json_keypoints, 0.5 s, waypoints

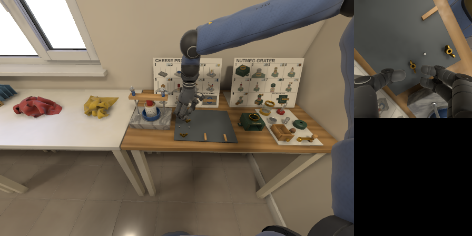R 669 -123 878, 1 0 -100, -70 72 0, 31, tips 0 -28 159, 15 26 160, -15 26 161. Base. Head -6 42. Camera 139 -13 1350, 73 -8 -68, -11 -99 0
{"arm": {"points": [667.7, -123.5, 998.4, 686.4, -141.8, 878.5, 650.7, -104.9, 878.3], "thumb": [0.0, -27.6, 158.6], "index": [15.2, 25.9, 160.0], "middle": [-15.2, 26.4, 160.6]}, "base": [0.0, 0.0, 0.000], "head": [-0.106, 0.738]}

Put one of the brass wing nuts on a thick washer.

{"arm": {"points": [667.3, -126.0, 970.8, 685.5, -138.7, 850.8, 649.6, -112.7, 850.8], "thumb": [0.0, -25.6, 158.4], "index": [15.2, 22.3, 158.9], "middle": [-15.2, 22.8, 160.0]}, "base": [-0.1, 0.7, 0.000]}
